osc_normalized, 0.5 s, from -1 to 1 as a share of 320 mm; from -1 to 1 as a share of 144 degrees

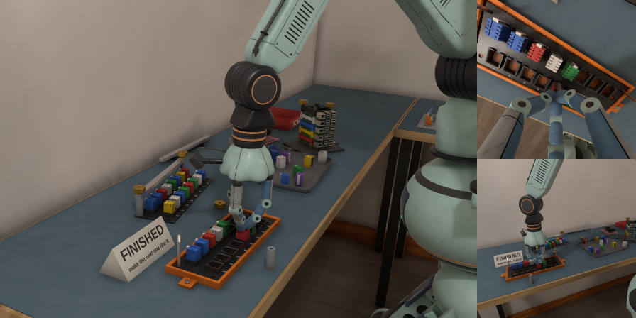R 302 357 51, 1 1 -100, 1 -100 -1, 0, tips 0 -8 148, 6 3 147, -6 3 147. Base. Camera -42 1105 465, 41 -85 -34, -89 -45 5

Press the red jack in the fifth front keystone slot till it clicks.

[0.001, -0.001, -0.008, 0.000, 0.000, 0.000, 0.55, 0.000, 0.076, -0.056, -0.093, -0.055, -0.086, 0.089, -0.051, -0.086, 0.000, 0.000, 0.000]
